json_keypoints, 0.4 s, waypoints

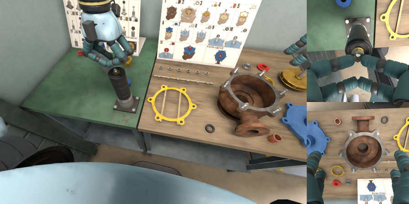R 402 -300 1120, 0 0 -100, 0 100 0, 112, tips 19 -66 131, 19 66 131, -19 66 131, -19 -66 131. L 365 187 1044, -12 0 -99, -5 -100 0, 7, tips 19 11 109, 19 -12 109, -19 -7 107, -19 7 107. Base. Camera 120 14 1289, 52 11 -85, 21 -98 0
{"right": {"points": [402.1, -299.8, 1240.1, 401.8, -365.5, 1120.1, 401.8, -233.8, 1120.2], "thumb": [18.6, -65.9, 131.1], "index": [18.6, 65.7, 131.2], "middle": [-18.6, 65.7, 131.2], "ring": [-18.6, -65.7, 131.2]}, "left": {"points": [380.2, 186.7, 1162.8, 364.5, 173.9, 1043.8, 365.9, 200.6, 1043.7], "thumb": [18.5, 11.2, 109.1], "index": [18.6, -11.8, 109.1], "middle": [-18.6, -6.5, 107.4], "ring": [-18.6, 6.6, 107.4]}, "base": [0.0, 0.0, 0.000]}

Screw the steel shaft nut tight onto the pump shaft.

{"right": {"points": [402.5, -299.6, 1240.0, 402.2, -365.4, 1120.0, 402.2, -233.7, 1120.0]}, "left": {"points": [366.6, 187.4, 1154.8, 350.5, 175.4, 1036.1, 348.7, 195.4, 1036.0], "thumb": [18.5, 8.5, 107.8], "index": [18.6, -6.8, 106.1], "middle": [-18.6, -5.0, 106.3], "ring": [-18.6, 5.1, 106.2]}}
